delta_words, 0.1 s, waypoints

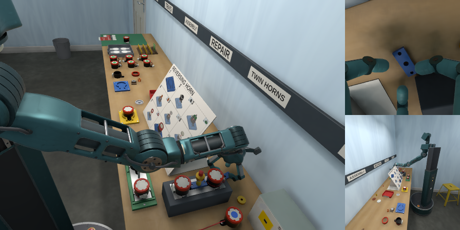R 255 656 523, 0 100 0, -48 0 -88, 43, tips 0 -31 141, 25 15 136, -25 15 136. Base. Camera 685, 5 60 79, 100 -8 0

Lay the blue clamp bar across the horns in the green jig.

R down 2 ccw 1 close 5t500503497i494497498m506498498 B500500500
